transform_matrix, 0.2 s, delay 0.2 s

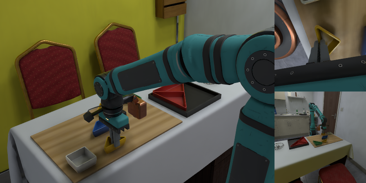R 517 47 46, 0 0 -100, 100 10 0, 4. Camera -222 442 672, 74 -50 -46, -57 -82 -4
matrix: -0.097 0.995 0.002 0.517 0.995 0.097 0.001 0.047 0.001 0.002 -1.000 0.046; gripper: 0.004

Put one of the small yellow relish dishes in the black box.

matrix: -0.167 0.986 -0.001 0.530 0.986 0.167 -0.001 0.010 -0.001 -0.001 -1.000 0.103; gripper: 0.000
